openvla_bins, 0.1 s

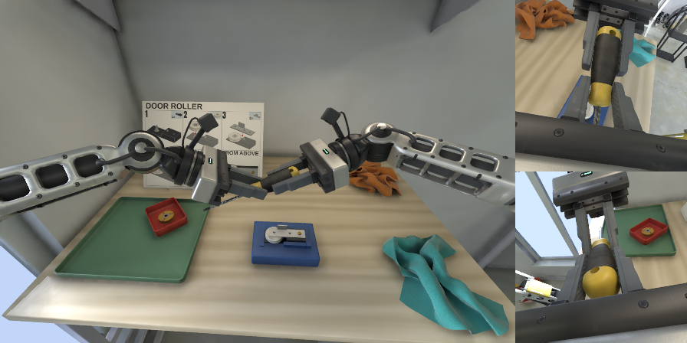R 37 19 411, -93 36 4, -18 -55 81, 33. L 1 31 410, 88 29 38, 16 57 -81, 27. Base. Head -9 34. Camera 471, 0 -82 -57

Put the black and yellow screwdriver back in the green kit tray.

128 128 128 128 128 128 130 128 128 128 128 128 128 1 128 128 128 128 128
